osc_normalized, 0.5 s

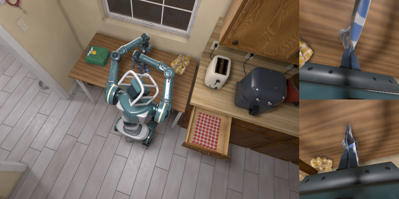R 425 134 1057, 27 2 -96, 0 100 2, 4. L 562 138 1046, -5 0 -100, 0 100 0, 4. Base. Camera -411 -260 2278, 40 14 -91, 36 -93 2

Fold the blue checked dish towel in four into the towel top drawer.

[-0.065, -0.022, 0.260, 0.000, 0.000, 0.000, 0.90, -0.061, -0.023, 0.264, 0.000, 0.000, 0.000, 0.96, 0.000, 0.000, 0.000]
